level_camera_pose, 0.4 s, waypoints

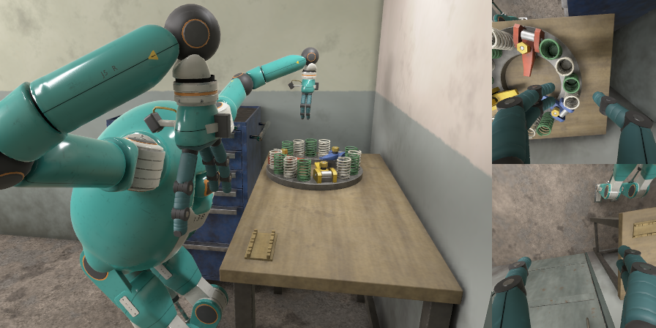R -69 218 489, 0 100 0, 29 0 96, 126, tips 0 -75 146, 12 74 147, -12 74 147. L 254 276 1516, -2 100 3, 29 -2 96, 56, tips 0 37 146, 12 -36 147, -12 -36 146. Base. Camera 1287, -1 31 95, 100 2 0
R483554372500600500529500596126t500500500i500500500m500500500 L563569629498600503529498596056t500500500i500500500m500500500 B500500500

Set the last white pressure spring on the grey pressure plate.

done
